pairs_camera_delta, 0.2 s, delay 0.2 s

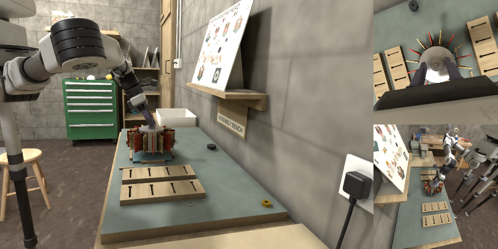R -140 -9 890, 43 86 28, 14 25 -96, 46. Base. Camera 377, 3 -97 -24

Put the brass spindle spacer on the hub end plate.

position x=+35 y=-43 z=-55 rotation rx=-0.4 ry=+1.6 rz=-0.3 | base forward=+0 left=+0 turn_left=+0.0
